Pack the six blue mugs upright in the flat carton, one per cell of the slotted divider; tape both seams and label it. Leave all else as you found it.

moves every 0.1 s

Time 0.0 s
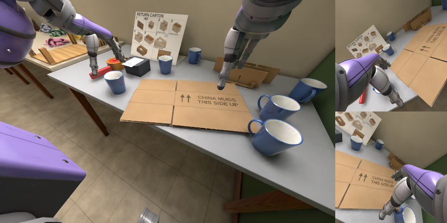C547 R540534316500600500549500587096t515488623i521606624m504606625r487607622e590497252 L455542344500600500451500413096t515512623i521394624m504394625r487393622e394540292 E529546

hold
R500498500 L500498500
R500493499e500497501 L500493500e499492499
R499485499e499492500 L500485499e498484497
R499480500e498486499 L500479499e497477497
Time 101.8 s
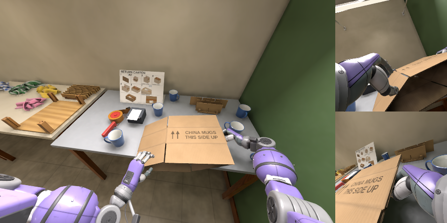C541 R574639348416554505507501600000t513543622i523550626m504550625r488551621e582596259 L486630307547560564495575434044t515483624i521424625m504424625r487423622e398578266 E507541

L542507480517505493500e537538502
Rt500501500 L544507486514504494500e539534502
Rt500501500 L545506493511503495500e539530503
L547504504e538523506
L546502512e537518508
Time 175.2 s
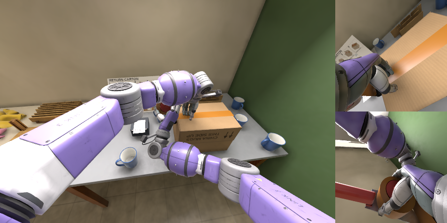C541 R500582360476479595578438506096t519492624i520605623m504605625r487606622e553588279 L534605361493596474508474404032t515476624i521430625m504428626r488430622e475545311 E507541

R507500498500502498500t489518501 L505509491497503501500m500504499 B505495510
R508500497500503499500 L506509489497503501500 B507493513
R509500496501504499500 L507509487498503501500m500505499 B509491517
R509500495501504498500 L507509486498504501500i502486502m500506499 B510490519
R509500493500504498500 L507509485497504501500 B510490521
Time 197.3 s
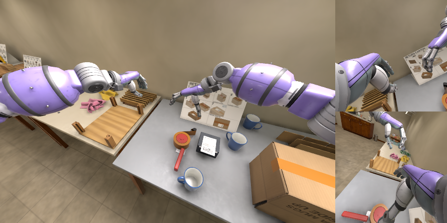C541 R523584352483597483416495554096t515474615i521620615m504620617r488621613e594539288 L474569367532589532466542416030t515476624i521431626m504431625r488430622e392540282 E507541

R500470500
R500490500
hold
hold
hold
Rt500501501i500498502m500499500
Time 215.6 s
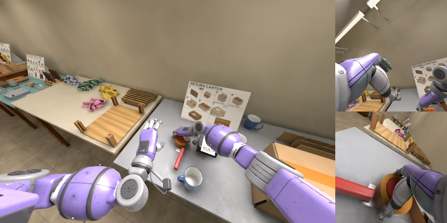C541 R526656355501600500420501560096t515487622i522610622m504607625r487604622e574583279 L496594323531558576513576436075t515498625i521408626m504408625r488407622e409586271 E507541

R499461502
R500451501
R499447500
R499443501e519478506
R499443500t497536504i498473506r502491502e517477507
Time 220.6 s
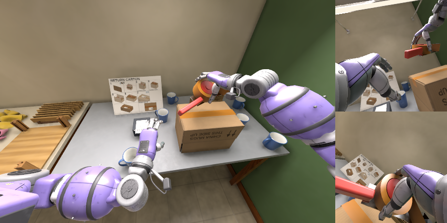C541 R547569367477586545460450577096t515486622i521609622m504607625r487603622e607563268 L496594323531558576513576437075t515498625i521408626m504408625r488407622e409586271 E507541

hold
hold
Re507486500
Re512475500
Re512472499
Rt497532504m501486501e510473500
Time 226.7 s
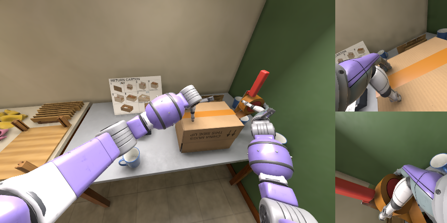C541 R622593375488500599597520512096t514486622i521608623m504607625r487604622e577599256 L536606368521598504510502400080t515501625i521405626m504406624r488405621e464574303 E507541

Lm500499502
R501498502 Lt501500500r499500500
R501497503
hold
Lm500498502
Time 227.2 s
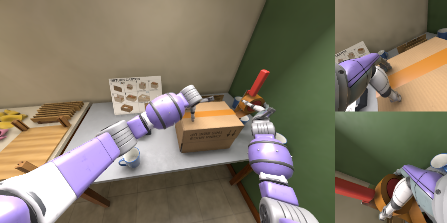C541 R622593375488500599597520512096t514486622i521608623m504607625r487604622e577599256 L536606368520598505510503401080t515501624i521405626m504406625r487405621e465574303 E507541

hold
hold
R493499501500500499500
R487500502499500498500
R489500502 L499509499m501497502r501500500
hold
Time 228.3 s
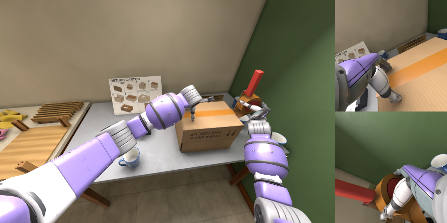C541 R618592375488501599598517511096t511487622i522608623m504607625r488605622e574600256 L536606368520598505510503401081t515501624i521405626m504405626r488405621e464574303 E507541

R497493502 Lm500498501
R497491502e508498498
R498490502e509498498
R498490501t507533505i496469505m499486501r501490502e506498499
R497489501500499501500
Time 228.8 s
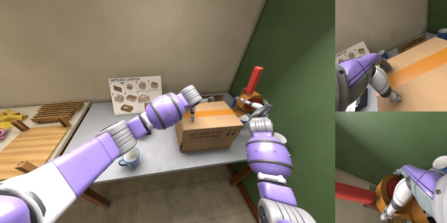C541 R618588375488501599598516511096t510486622i522608623m504607625r488605622e576600256 L536606368520598505510503401081t515501624i521405626m504404625r488405621e464574303 E507541

R496488501501499500500t508533505i496470505 Lm500500501
R495489501500500499500
R494489501500500499500
R493486502501499497500
R493485502501499495500t508534505i497472505r501490502 Lt501500500
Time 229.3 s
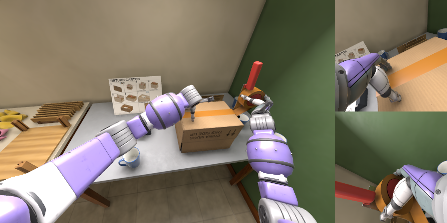C541 R616581375488501599599508512096t512486622i521607623m503607625r487604622e577600256 L536606368520598505510503401081t515501624i521405626m504404625r488405621e464574303 E507541

R492483501501500494500 Lm500501502
R490483500501500494500
R487485500501499494500
R486488500501500494500
R485492499501500494500 Lm500501502
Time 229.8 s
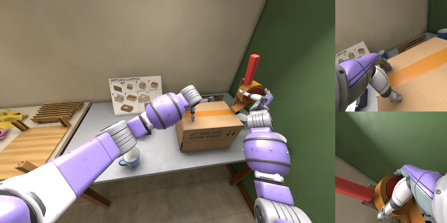C541 R611574375488501599599497512096t518485622i520607623m502606625r487602622e575600256 L536606368520598505510503401081t515501624i521405626m504405625r488405621e464574303 E507541

R484496499501500494500t500534505m501488501r502493501e493504497 Lm500502502
R485499499500500495500
R485502500500500497500t498534505i500472505m502488501e494504497
R486505500e497503496
R486506500e500502495
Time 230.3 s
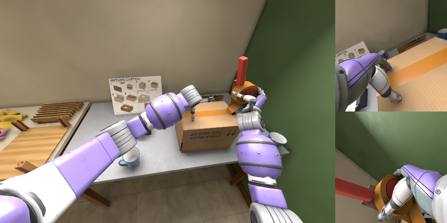C541 R602574374488501599599489512096t517485622i521607623m503606625r487603622e571602255 L536606368520598505510503401080t515501624i521405626m504405626r488405621e464574303 E507541

R484503499t498534505r502492502e501502495 L500509499m500502501
R479502499e500502495
R477502499e499502496
R479502499e495503497 Lt499500500m499503501
R487502500t496534505r502493501
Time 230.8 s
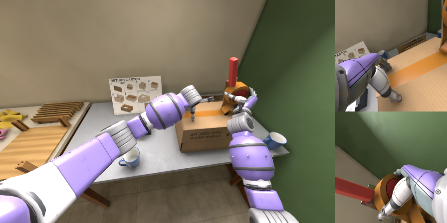C541 R591574373488501599599489512096t517485622i521607623m504606625r487603623e571603253 L536606368521598505510503401081t515501624i521405626m504405625r488405621e465574303 E507541

hold
hold
Lm499502502
R501498501
R503482502 L500509500
R506463502t496534505 L501509500m500502502
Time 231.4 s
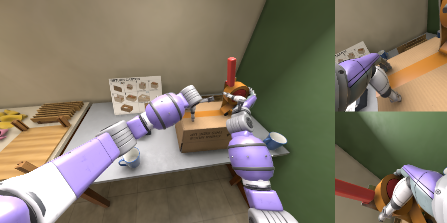C541 R591572372488502599599490512096t513485621i521606623m504606625r488603622e571603253 L536606368521598505510503401080t515501624i521405626m504406625r488405621e465574303 E507541

R510451502501499499500e523484515
R513453502e526482515 L500506499
R513462502e520484514 L498493499
R511472502r502491502e514487511 L495477499e495488508
R509474501e512488510 L492459500m500499500
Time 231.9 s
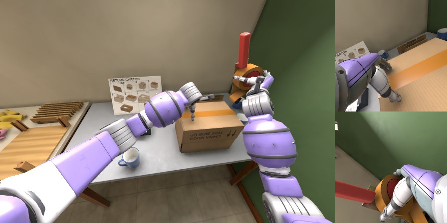C541 R596551373488501599599489513096t512485621i521606623m504606625r488604622e581595260 L535602367520598503510501400080t515501624i521405626m504407627r488405621e463572303 E507541

R508476500e510488509 L491452498m500499499
R508480501e509489508 L492453498499500500500m500499499
R508481501t502534505e508489507 L492455499m500499499
R505490501e505494504 L495474499
Re502498501
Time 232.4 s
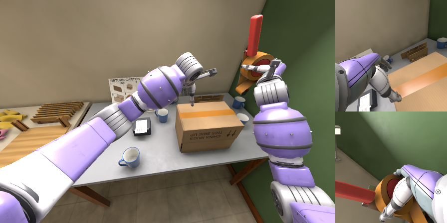C541 R600540374487501599599489513096t512485622i521606623m504606625r488604622e586590264 L531579367521598502510500400080t515501624i521405626m504406625r488405621e462562308 E507541

R500501500 L500501500
hold
hold
hold
R500501500 L500502500
R499503499t502534505m500487501r501491502 L500503500
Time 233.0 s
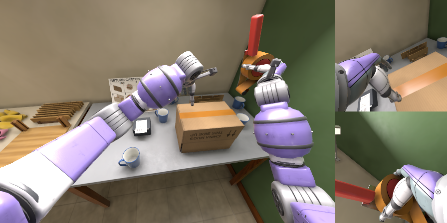C541 R600540374488501599599489512096t513485622i521606623m504606625r488604622e586590264 L531579367521598502510500400080t515501624i521405626m504406625r488405621e462562308 E507541

R499503499
hold
hold
B501501502
B503504510
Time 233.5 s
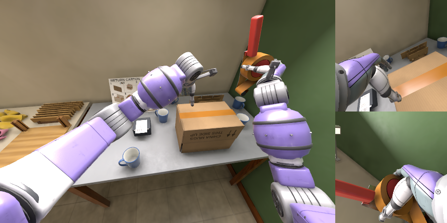C541 R600541373488501599599489512096t514485622i521606623m503606625r487603622e585590264 L531580367521598502510500400080t515501624i521405626m504406625r488405621e462562309 E507541

B508510523
B513517538
B517524550
B520529560
R498500500500501500500 B522532568
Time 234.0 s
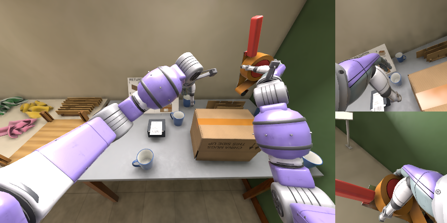C541 R600541373487501599599489513096t514485622i521606623m503606625r487603622e585590264 L531580367521598502510500400080t515501624i521405626m504406625r488405621e462562308 E507541

B523534574
B523534574
B523533572
B522531567
B519527559
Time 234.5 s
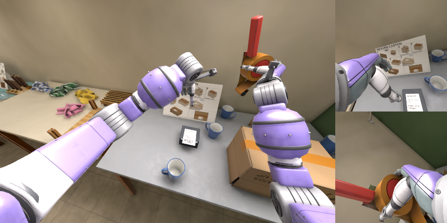C541 R600542373488501599599489512096t514485622i521606623m503606625r487603622e583590267 L531580367521598502510500400080t515501624i521405626m504406625r488405621e459562308 E508541

B516523550
B512517538
B508510523
R502499498
hold
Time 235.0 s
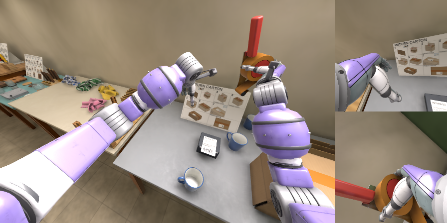C541 R600541373489501599599489511096t514485622i521606623m503606625r487603622e586590263 L532580367521598502510500400080t515501624i521405626m504405625r488405621e463562308 E508541

hold
hold
hold
hold
hold
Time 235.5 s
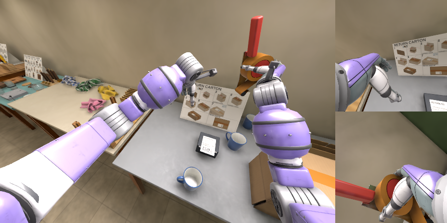C541 R600541373488501599599489512096t514485622i521606623m503606625r487603622e585590264 L531580367521598502510500400080t515501624i521405626m504405625r488405621e462562308 E507541

hold
hold
hold
R494506498497494496500 L488498499502502500500
R488512496494488493500 L477496499505505500500
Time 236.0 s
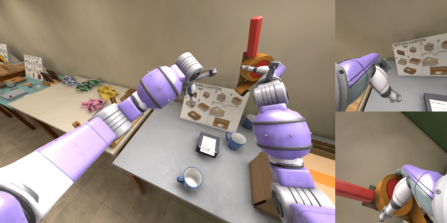C541 R599543373485503599598487515096t514485622i521606623m503606625r487603622e587590262 L530580367521598503509501400080t515501624i521405626m504405625r488405621e460563308 E507541

R486515495492485491500 L472495499506506499500
R486514495492485491500 L472495499505506499500
R486515496492485491500 L472495499505506500500
R485515497492485491500 L472496499505506500500
R485514497493485491500e530478486 L473496500505506500500
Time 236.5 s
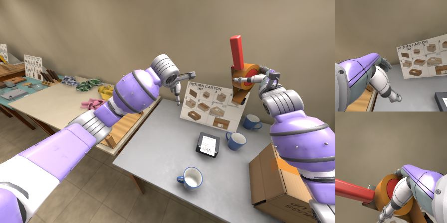C541 R590552371461522590587476543096t514485622i521606623m503606625r487603622e601585253 L515577367522597511497512401080t515501624i521405626m504405625r488405621e443567306 E507541

R486513496493485491500 L472496500505506500500
R486514496492485491500 L472495499505506499500
R486514497492485491500 L473496499505506499500e468500489
R486515497492485491500 L472496500505506500500
R486514497492485491500 L472496499505506500500
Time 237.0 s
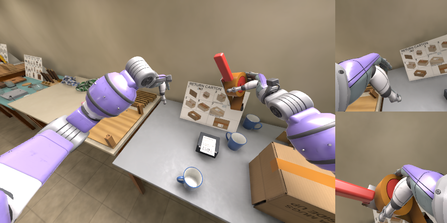C541 R582561369444541572567471568096t514485622i521606623m503606625r487603622e614571249 L500575367524595518487521403080t515501624i521405626m504405625r488405621e426568300 E507541

R485514497492485490500 L471495499505506499500
R485514497492485490500 L472495500505505499500
R485513497492485491500 L473496500505505500500
R486513497492485491500 L472496499505506500500
R486514497492485491500 L471495499506506499500
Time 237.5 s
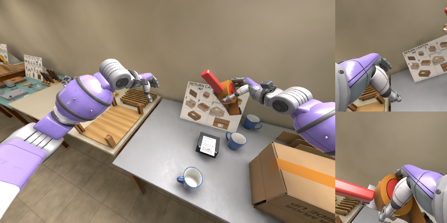C541 R573570367436561547540473588096t514485622i521606623m503606625r487603623e619558252 L485572367527593524477531408080t515501624i521405626m504405625r488405621e411567292 E507541

R485513498492485491500 L472496500505506499500
R483514498492485491500 L472497500505506500500
R483514498493486491500 L472496500505506500500
R483515498493485490500 L473496499505505499500
R483515498494485490500t499534505i499474505m501487501 L476496499505505499500
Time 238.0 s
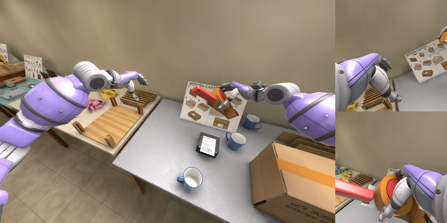C541 R565578365438575524514481597096t515485622i521606623m503606625r487603623e616555260 L472570368530591530468539414080t515501624i521405626m504405625r488405621e399563281 E507541

R480518497497485490500 L485498500
R478520496500486489500
R477521495502485489500
R477521495503485488500
R477521494503486489500
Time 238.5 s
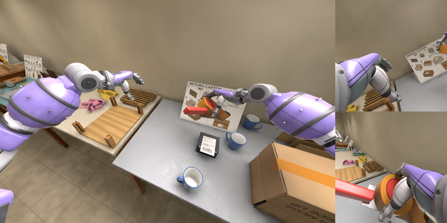C541 R553591362452588505479483596096t514485622i521607623m504606625r487603623e610558267 L467569368532589532465542416080t515501624i521405626m504405625r488405621e396562279 E507541

R476521494502485489500
R476522494502485489500
R477521495503485488500
R476522495502485488500
R476520495502485489500
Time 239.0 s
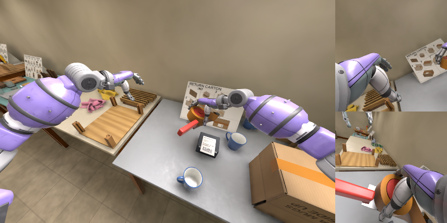C541 R542602359469595499453486587096t514485622i521607623m504606625r487603623e603561274 L467569368532589532465542416080t515501624i521405626m504405625r488405621e396562279 E507541

R476521494503485489500e485501513
R476522493503485489500
R477521494502486489500
R476523494502485489500
R478524495503486490500
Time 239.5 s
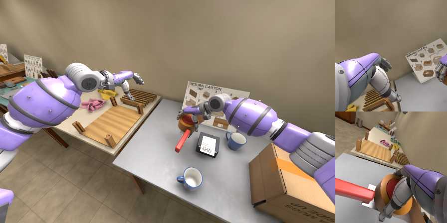C541 R530615356490599497429495570096t515485622i521607623m504606625r487603623e593563281 L467569368532589532465542416080t515501624i521405626m504405625r488405621e396562279 E507541

R481528495502488491500
R489538497501493494500t498534505i499473505r502492501
R496548499
R501553499
R500551499e482520497
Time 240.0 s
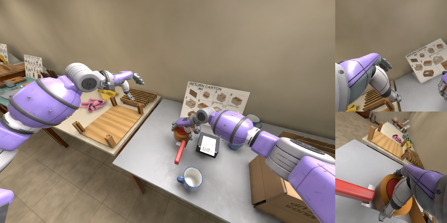C541 R524639355501600499419502559096t515485622i521607623m504606625r488603622e583572283 L467569368532589532465542416080t515501624i521405626m504405625r488405621e396562279 E507541

R500540500e484515498
R500527500e487511499
R500520500e488508499
R500516500e489507499
R501509500e494504499
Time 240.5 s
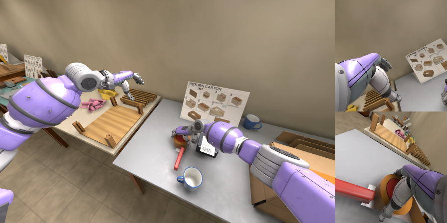C541 R524655355501600499419501559096t515485622i522607623m504606625r488603622e575579282 L467569368532589532465542416080t515501624i521405626m504405625r488405621e396562279 E507541

Re499501500
hold
hold
hold
hold
R500498501 L500498499
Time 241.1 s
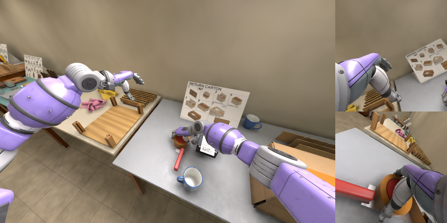C541 R524656354501600499419501559096t515485622i522607623m504606625r488603622e575579282 L467569368532589532465542416080t515501624i521405626m504405625r488405621e396562279 E507541

R500497501
R500497500 L500498500
hold
hold
hold
R500501500
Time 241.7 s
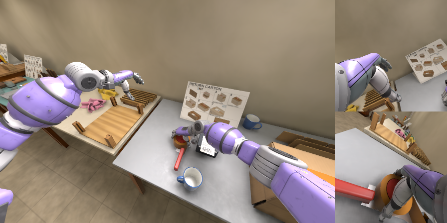C541 R525655355501600499419501559096t515485622i522607623m504606625r488603622e575579282 L467569368532589532465542416080t515501624i521405626m504405625r488405621e396562279 E507541

R500503500
hold
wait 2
R500500500t498517504i499487504m500493501r501496501
Rt499500500i500500501m500499500r500500501
Rt500499500i500500499m500501500r500501500
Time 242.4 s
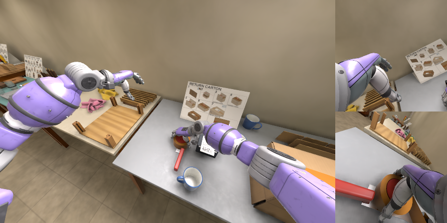C541 R525657355501600499419501559096t515483621i522612622m504607625r488605622e575579282 L467569368532589532465542416080t515501624i521405626m504405625r488405621e396562279 E507541

Rt500499500i500498500m500501499r500501500
Rt500501500i500499499m500502498r500502499
Rt500501500i500502498m500503498r500503499
Rt500495496i500509494m500508495r500509495
Rt500489493i499514491m500512492r500514492
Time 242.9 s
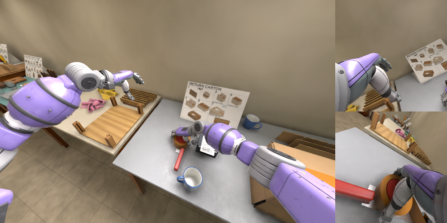C541 R525656355501600499419501559096t515478618i522615618m504613621r488611619e575579282 L467569368532589532465542416080t515501624i521405626m504405625r488405621e396562279 E507541

Rt501492494
R500493500t499497497i499505497m500505497r500507495
R500474500t500501500i500499501r500502498
R501456501i500497503
R500449500
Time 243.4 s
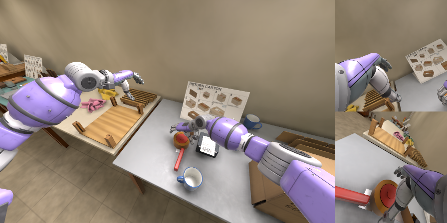C541 R525644355501600500419501559096t515473614i521621615m504621616r488621613e580575282 L467569368532589532465542416080t515501624i521405626m504405625r488405621e396562279 E507541

R500448500e522476504
R500448500e519475505
R500450500e515477505
R499448500e512477504
R499448500e509477505
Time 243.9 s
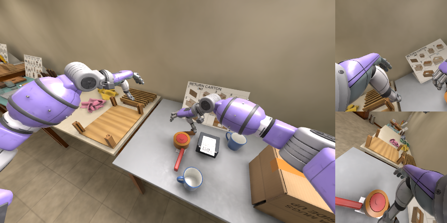C541 R524616355501600500419501559096t515473614i521620616m504621616r488621613e590563284 L467569368532589532465542416080t515501624i521405626m504405625r488405621e396562279 E507541

R500449500e507477505
R500449500e506477505
R500448501e504476505
R500450500e503476505
R500449500
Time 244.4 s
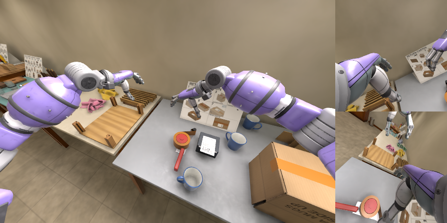C541 R524591355501600499419501559096t515473614i521620616m504621616r488621613e593550287 L467569368532589532465542416080t515501624i521405626m504405625r488405621e396562279 E507541

R500455500
R499473500
hold
hold
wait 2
Rt500502502i500497502m500499501
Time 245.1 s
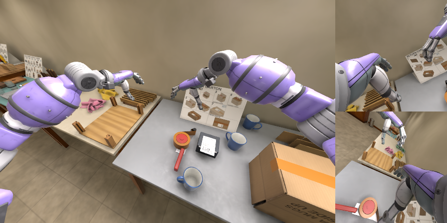C541 R524579354501600499419501559096t515473614i521620616m504621616r488621613e593544288 L467569368532589532465542416080t515501624i521405626m504405625r488405621e396561279 E507541

R500500500t502506505i500492506m500495504r500497502
Rt502511507i500490507m500490507r500492505
Rt502512506i500488506m500488507r500493505
Rt500509504m500491505r500493505
Rt498505502m500495502r500493504
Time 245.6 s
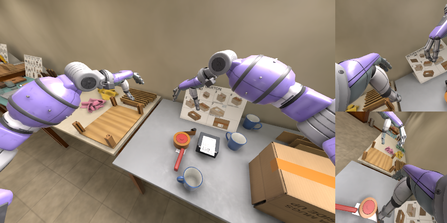C541 R524579355501600499419501559096t517486622i521604625m504608625r488613618e593544288 L467569368532589532465542416080t515501624i521405626m504405625r488405621e396561279 E507541

Rr500494503
hold
hold
B500497498
B499492495
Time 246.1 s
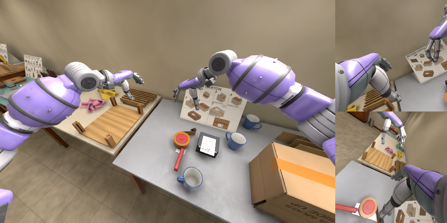C541 R524579354501600499419502559096t515488623i521602625m504607625r488607621e593544288 L467569368532589532465542416080t515501624i521405626m504405625r488405621e397561279 E507541

B498487492
B497483489
B497479487
B496474484
B496471482
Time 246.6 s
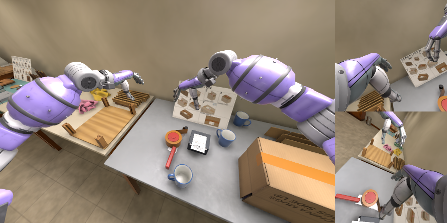C541 R524579354501600499419502559096t515488623i521602625m504607625r488607621e593544288 L467569368532589532465542416080t515501624i521405626m504405625r488405621e397561279 E508541

B495469480
B494466479
B494464478
B494463477
B494462476
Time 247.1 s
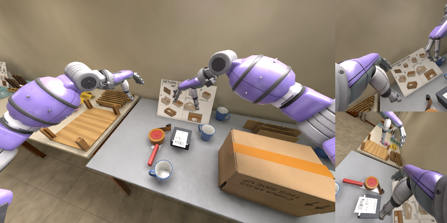C541 R524579355501600499419501559096t515488623i521602625m504607625r488607621e593544288 L467569368532589532465542416080t515501624i521405626m504405625r488405621e396561279 E507541

B494462476
B494463477
B494464477
B495466478
B495469480
